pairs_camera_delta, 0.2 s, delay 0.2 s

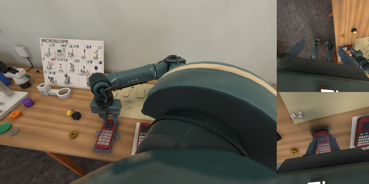R -127 127 521, 0 73 68, 99 8 -9, 38. L -423 69 170, 0 73 68, 55 -57 61, 110. Base. Head -57 43. Camera 1286, 0 -73 -68

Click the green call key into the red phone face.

R: position x=+32 y=-73 z=+77 rotation rx=-0.1 ry=-1.2 rz=-1.1 grip=-15 | L: position x=+0 y=+0 z=+1 | base forward=+0 left=+0 turn_left=+0.0 | head pan=+0.1 tilt=-0.1
